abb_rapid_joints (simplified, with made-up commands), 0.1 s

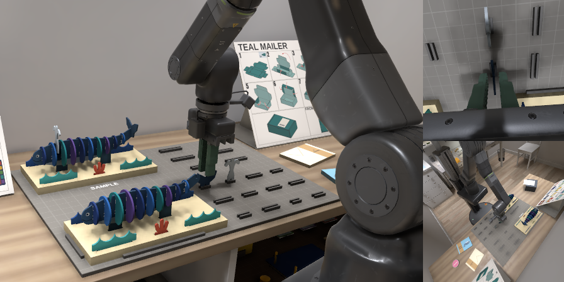R joints 9 48 90 0 42 90, 532 -143 56, 0 0 -100, -99 16 0, 15. Torso joints 476. Base. Camera -161 562 487, 65 -67 -35, -69 -72 9
MoveAbsJ [9.3,47.9,90.2,0.1,42.0,89.7], v10, fine, tool0;
g_MoveTo 15.4;
Set_torso [476.3];
Set_base [0.0,0.0,0.0];

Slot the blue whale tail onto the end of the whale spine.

MoveAbsJ [9.3,49.1,90.4,0.1,40.6,89.7], v80, fine, tool0;
Set_base [0.0,0.1,0.0];
